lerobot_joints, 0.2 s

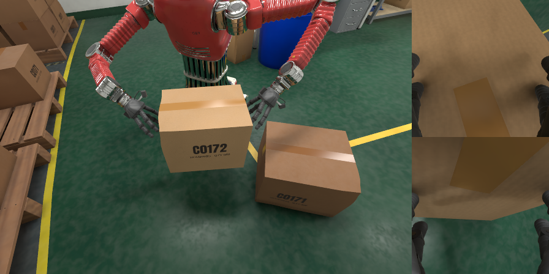R joints 92 25 -73 89 97 -59 10, 610 76 496, -12 72 -68, 78 49 39, 126, tips 19 -75 147, 18 75 146, -18 74 147, -18 -74 147. L joints 98 124 -107 133 -52 21 -10, 388 430 498, 58 -42 -70, 79 49 36, 126, tips 18 74 146, 18 -74 146, -18 -76 146, -18 76 146. Torso joints 40. Camera 1006 562 1092, -55 -33 -77, -47 88 -4
{"right_j1.pos": 92.1, "right_j2.pos": 24.5, "right_j3.pos": -72.5, "right_j4.pos": 89.2, "right_j5.pos": 97.0, "right_j6.pos": -58.9, "right_j7.pos": 10.4, "right_grip.pos": 100, "right_thumb_x.pos": 19.1, "right_thumb_y.pos": -74.7, "right_thumb_z.pos": 146.7, "right_index_x.pos": 18.4, "right_index_y.pos": 75.1, "right_index_z.pos": 146.0, "right_middle_x.pos": -18.4, "right_middle_y.pos": 73.7, "right_middle_z.pos": 146.7, "right_ring_x.pos": -18.4, "right_ring_y.pos": -73.7, "right_ring_z.pos": 146.7, "left_j1.pos": 97.8, "left_j2.pos": 124.0, "left_j3.pos": -106.7, "left_j4.pos": 132.6, "left_j5.pos": -52.1, "left_j6.pos": 21.1, "left_j7.pos": -9.7, "left_grip.pos": 100, "left_thumb_x.pos": 18.5, "left_thumb_y.pos": 74.3, "left_thumb_z.pos": 146.3, "left_index_x.pos": 18.4, "left_index_y.pos": -74.1, "left_index_z.pos": 146.3, "left_middle_x.pos": -18.4, "left_middle_y.pos": -76.2, "left_middle_z.pos": 145.5, "left_ring_x.pos": -18.4, "left_ring_y.pos": 75.6, "left_ring_z.pos": 145.8, "t1.pos": 39.6}

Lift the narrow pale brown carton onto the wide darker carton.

{"right_j1.pos": 93.5, "right_j2.pos": 20.4, "right_j3.pos": -73.8, "right_j4.pos": 92.8, "right_j5.pos": 96.7, "right_j6.pos": -55.2, "right_j7.pos": 17.8, "right_grip.pos": 100, "right_thumb_x.pos": 28.9, "right_thumb_y.pos": -68.5, "right_thumb_z.pos": 148.1, "right_index_x.pos": 18.4, "right_index_y.pos": 78.9, "right_index_z.pos": 144.4, "right_middle_x.pos": -18.4, "right_middle_y.pos": 73.6, "right_middle_z.pos": 146.7, "right_ring_x.pos": -18.4, "right_ring_y.pos": -73.6, "right_ring_z.pos": 146.7, "left_j1.pos": 98.1, "left_j2.pos": 128.4, "left_j3.pos": -100.6, "left_j4.pos": 130.9, "left_j5.pos": -50.1, "left_j6.pos": 29.3, "left_j7.pos": -10.0, "left_grip.pos": 100, "left_thumb_x.pos": 18.4, "left_thumb_y.pos": 74.0, "left_thumb_z.pos": 146.6, "left_index_x.pos": 18.4, "left_index_y.pos": -74.1, "left_index_z.pos": 146.2, "left_middle_x.pos": -18.4, "left_middle_y.pos": -49.2, "left_middle_z.pos": 153.5, "left_ring_x.pos": -18.4, "left_ring_y.pos": 63.6, "left_ring_z.pos": 150.8, "t1.pos": 39.7}
